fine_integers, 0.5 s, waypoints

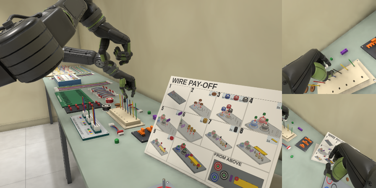R 502 -195 327, 0 0 -100, 100 0 0, 7, tips 17 31 107, 18 62 108, 7 44 74, -10 40 66, -21 39 60. L 692 173 129, 7 -2 -100, -100 2 -7, 7, tips 15 -31 124, 15 -62 126, 7 -44 74, -10 -40 66, -21 -39 59. Base. Camera 240 -896 424, 42 87 -24, 89 -45 -5
50248,-19464,32655,22228,22157,43,708,1710,3090,10652,1781,6244,10756,662,4351,7384,-1021,4010,6588,-2119,3908,5954,69245,17281,12943,-21677,22231,-988,679,1452,-3133,12449,1520,-6233,12585,676,-4392,7400,-953,-3999,6590,-2098,-3936,5928,0,0,0

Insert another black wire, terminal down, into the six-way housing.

50275,-19450,32646,22236,22164,52,736,1698,3081,10655,1736,6240,10753,659,4385,7319,-1029,3999,6586,-2150,3912,5910,69400,17391,10139,-21670,22188,-1044,706,1449,-3142,12449,1473,-6281,12586,674,-4394,7411,-958,-3995,6544,-2159,-3944,5869,3,13,-1
